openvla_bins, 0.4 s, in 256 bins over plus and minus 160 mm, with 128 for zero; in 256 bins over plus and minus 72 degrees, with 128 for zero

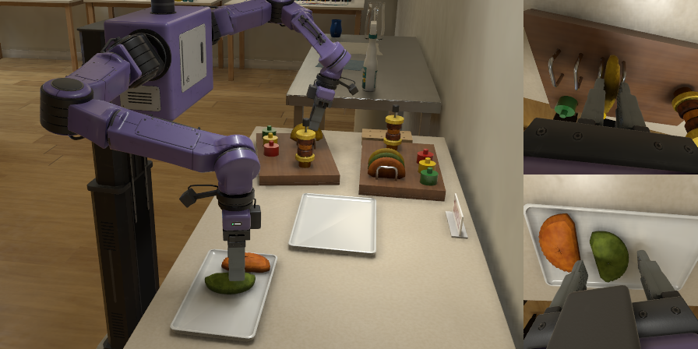R -49 168 1121, -1 92 38, 8 38 -92, 72. L 157 -151 1780, -26 89 37, 3 39 -92, 20. Base. Camera 649, 1 -92 -39

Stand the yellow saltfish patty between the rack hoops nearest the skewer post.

128 128 128 128 128 128 195 128 137 132 128 128 128 51 128 128 128
